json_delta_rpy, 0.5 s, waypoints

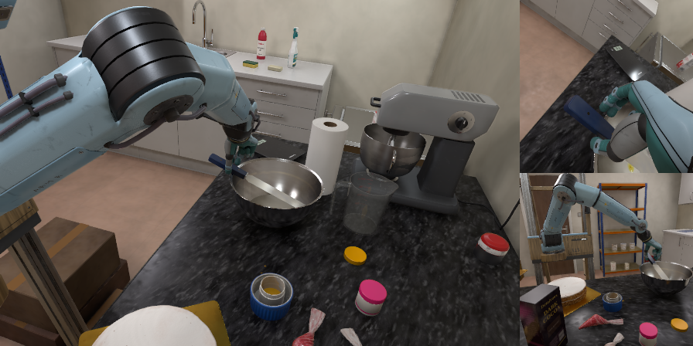R 518 525 149, -13 1 -99, 3 100 0, 41, tips 15 19 124, 24 75 125, 6 75 126, -10 41 60, -22 40 55. Camera 728 -265 617, -14 85 -51, 98 21 8

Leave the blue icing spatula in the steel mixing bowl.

{"arm": {"position": {"x": -0.7, "y": -0.9, "z": 27.6}, "rotation": {"roll": 0.1, "pitch": 0.0, "yaw": -0.1}, "grip": 0.44, "thumb": {"thumb_x": 0.2, "thumb_y": -0.1, "thumb_z": -0.1}, "index": {"index_x": 0.0, "index_y": 0.6, "index_z": 0.0}, "middle": {"middle_x": 0.1, "middle_y": 0.6, "middle_z": 0.0}, "ring": {"ring_x": 0.0, "ring_y": -1.1, "ring_z": 5.2}, "little": {"little_x": 0.8, "little_y": -0.2, "little_z": 4.6}}}
